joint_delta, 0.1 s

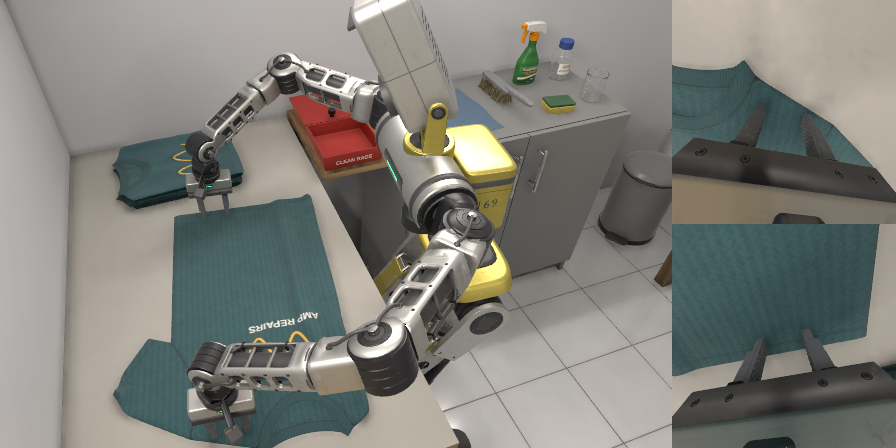R joints 98 46 -119 83 -81 68 -56, 502 -295 800, 0 0 -100, 100 -1 0, 50. L joints 98 49 -119 80 100 -68 -63, 507 327 800, 0 0 -100, 100 0 0, 50. Torso joints 338. Base. Camera 407 828 1748, -15 -72 -68, -98 21 -1

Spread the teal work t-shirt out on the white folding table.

R495499499498497495501500 L495499500499497505501500
